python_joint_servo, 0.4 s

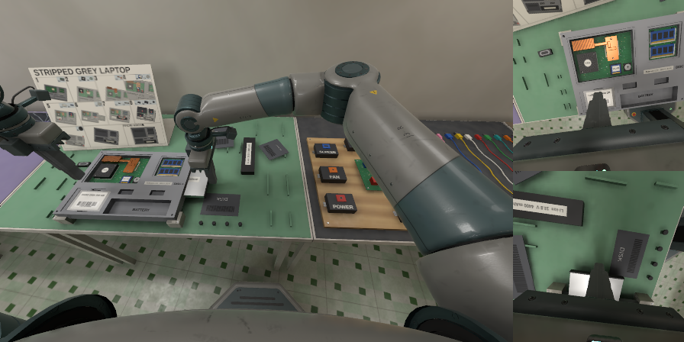R joints 91 -5 -99 91 -89 80 6, 498 163 39, 0 0 -100, -100 1 0, 0. L joints 79 86 -71 116 93 -97 29, 438 525 131, 0 -1 -100, -1 -100 1, 0. Torso joints 618. Base. Camera 130 5 555, 62 2 -78, 3 -100 0
right.servo_j([1.592, -0.082, -1.736, 1.591, -1.556, 1.403, 0.107])
right.gripper.move(0.000)
left.servo_j([1.376, 1.507, -1.246, 2.029, 1.628, -1.685, 0.513])
left.gripper.move(0.000)
torso.move(0.618)
base.move(0.000, 0.000, 0.000)

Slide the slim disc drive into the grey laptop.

right.servo_j([1.581, -0.207, -1.726, 1.431, -1.544, 1.415, 0.072])
left.servo_j([1.376, 1.514, -1.241, 2.007, 1.620, -1.692, 0.484])
